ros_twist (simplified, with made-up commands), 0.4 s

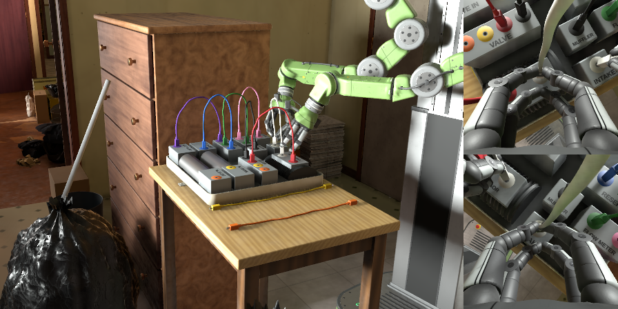R 338 -416 114, 44 24 -87, 50 -87 1, 1, tips 19 -9 145, 18 8 146, -18 6 147, -18 -4 147. L 393 -292 116, 39 -33 -86, -64 -77 0, 2, tips 19 8 146, 18 -10 146, -18 -4 147, -18 5 147. Base. Camera 1531 958 636, -56 -77 -31, -81 58 0

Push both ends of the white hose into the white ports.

right_twist: {linear: {x: -0.007, y: 0.007, z: -0.047}, angular: {x: -0.02, y: 0.02, z: 0.00}}
right_gripper: {position: 0.000}
right_thumb: {thumb_x: 0.000, thumb_y: 0.000, thumb_z: 0.000}
right_index: {index_x: 0.000, index_y: 0.000, index_z: 0.000}
right_middle: {middle_x: 0.000, middle_y: 0.000, middle_z: 0.000}
right_ring: {ring_x: 0.000, ring_y: 0.000, ring_z: 0.000}
left_twist: {linear: {x: -0.004, y: 0.009, z: -0.050}, angular: {x: 0.02, y: 0.03, z: 0.00}}
left_gripper: {position: 0.000}
left_thumb: {thumb_x: 0.000, thumb_y: 0.000, thumb_z: 0.000}
left_index: {index_x: 0.000, index_y: 0.000, index_z: 0.000}
left_middle: {middle_x: 0.000, middle_y: 0.000, middle_z: 0.000}
left_ring: {ring_x: 0.000, ring_y: 0.000, ring_z: 0.000}
cmd_vel: {linear: {x: 0.000, y: 0.000}, angular: {z: 0.000}}
